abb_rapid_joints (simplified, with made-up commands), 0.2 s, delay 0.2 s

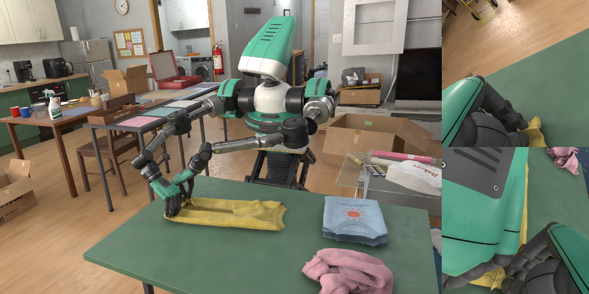R joints 91 31 -83 47 118 -73 -77, 651 -183 29, 0 0 -100, 9 100 0, 0, tips 16 36 125, 22 51 126, 4 50 126, -13 47 122, -28 49 110. L joints 93 -2 -92 62 88 -47 -9, 544 -207 29, 0 0 -100, -32 95 0, 1, tips 14 -35 126, 21 -49 125, 3 -52 125, -12 -47 122, -27 -49 109. Torso joints 166. Base. Camera 1429 481 628, -81 -47 -34, -47 88 -9
T_ROB_R: MoveAbsJ [91.2,31.0,-82.7,46.6,118.0,-73.0,-77.2], v10, fine, tool0;
T_ROB_R: g_MoveTo 0.0;
T_ROB_R: Set_thumb [15.7,35.7,125.3];
T_ROB_R: Set_index [21.6,51.1,125.7];
T_ROB_R: Set_middle [4.4,50.0,125.7];
T_ROB_R: Set_ring [-12.5,47.3,121.8];
T_ROB_R: Set_little [-27.9,48.9,109.5];
T_ROB_L: MoveAbsJ [93.2,-2.1,-92.3,62.4,87.6,-46.8,-8.9], v10, fine, tool0;
T_ROB_L: g_MoveTo 0.6;
T_ROB_L: Set_thumb [14.4,-35.2,125.9];
T_ROB_L: Set_index [21.4,-49.4,125.2];
T_ROB_L: Set_middle [3.4,-52.2,125.3];
T_ROB_L: Set_ring [-12.5,-47.2,121.7];
T_ROB_L: Set_little [-27.2,-49.1,108.9];
Set_torso [165.9];
Set_base [0.0,0.0,0.0];

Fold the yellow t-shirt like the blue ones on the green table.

T_ROB_R: MoveAbsJ [94.8,32.6,-83.1,53.3,117.6,-73.0,-70.2], v150, fine, tool0;
T_ROB_R: Set_thumb [16.6,54.8,118.6];
T_ROB_R: Set_index [20.5,42.8,122.4];
T_ROB_R: Set_middle [4.6,45.2,123.5];
T_ROB_R: Set_ring [-12.5,47.5,121.8];
T_ROB_R: Set_little [-27.8,49.4,109.5];
T_ROB_L: MoveAbsJ [96.2,4.9,-90.4,71.8,87.9,-47.7,-6.0], v200, fine, tool0;
T_ROB_L: g_MoveTo 0.0;
T_ROB_L: Set_thumb [16.4,-56.3,118.4];
T_ROB_L: Set_index [20.2,-40.2,121.4];
T_ROB_L: Set_middle [4.0,-47.5,123.0];
T_ROB_L: Set_ring [-12.4,-47.2,121.8];
T_ROB_L: Set_little [-27.1,-49.8,108.9];
Set_base [0.0,-0.1,0.0];
